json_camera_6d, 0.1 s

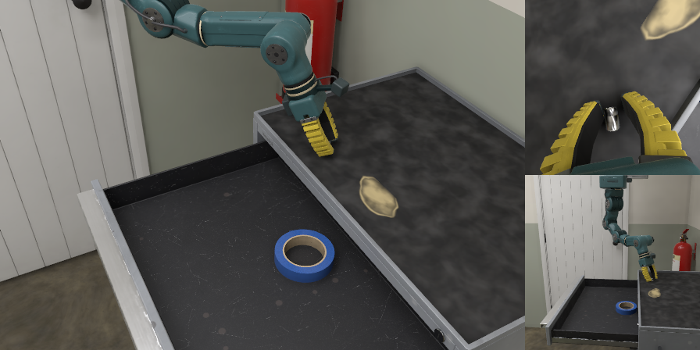R 136 -61 1165, 42 77 49, -27 61 -74, 29. Base. Camera 812, 0 -77 -64
{"arm": {"position": [0.136, -0.061, 1.165], "rotation": [0.868, -0.181, -0.462, -0.267, 0.614, -0.743], "gripper": 0.029}, "base": [0.000, 0.000, 0.000]}

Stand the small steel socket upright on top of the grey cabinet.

{"arm": {"position": [0.135, -0.061, 1.165], "rotation": [0.856, -0.208, -0.474, -0.262, 0.615, -0.744], "gripper": 0.028}, "base": [0.000, 0.000, 0.000]}
